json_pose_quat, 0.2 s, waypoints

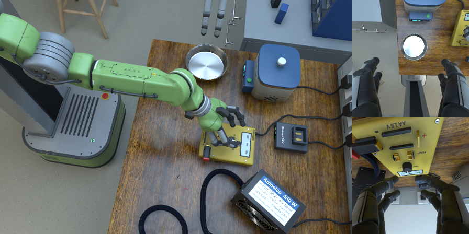R 747 -213 89, 71 -11 -70, 16 99 0, 48, tips 19 -32 147, 18 32 147, -18 32 147, -18 -32 147. L 631 80 260, 0 0 -100, 0 -100 0, 126, tips 18 74 147, 18 -74 147, -18 -74 147, -18 74 147. Camera 609 -541 894, -5 40 -92, 99 15 2
{"right": {"position": [0.747, -0.213, 0.089], "rotation": [0.389, 0.073, 0.918, -0.030], "gripper": 0.048, "thumb": [0.019, -0.032, 0.147], "index": [0.018, 0.032, 0.147], "middle": [-0.018, 0.032, 0.147], "ring": [-0.018, -0.032, 0.147]}, "left": {"position": [0.631, 0.080, 0.260], "rotation": [0.000, -1.000, 0.000, 0.001], "gripper": 0.126, "thumb": [0.018, 0.074, 0.147], "index": [0.018, -0.074, 0.147], "middle": [-0.018, -0.074, 0.147], "ring": [-0.018, 0.074, 0.147]}}

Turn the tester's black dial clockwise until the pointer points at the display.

{"right": {"position": [0.727, -0.216, 0.129], "rotation": [0.386, 0.071, 0.919, -0.032], "gripper": 0.074, "thumb": [0.019, -0.048, 0.147], "index": [0.018, 0.047, 0.147], "middle": [-0.018, 0.047, 0.147], "ring": [-0.018, -0.047, 0.147]}, "left": {"position": [0.631, 0.079, 0.260], "rotation": [0.000, -1.000, 0.000, 0.000]}}
